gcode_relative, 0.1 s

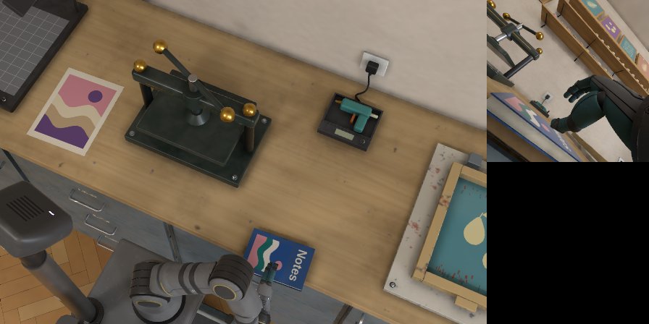R 249 -253 928, 87 8 -48, 48 3 88, 45, tips 13 11 104, 18 68 105, 4 69 105. Camera -242 -388 2645, 40 18 -90, 42 -91 1

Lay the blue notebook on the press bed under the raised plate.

G91 G1 X-12.3 Y-1.9 Z-14.5 A0.2 B-7.8 C0.4 S46.2
M100 (thumb) 1.1 -0.4 -0.3
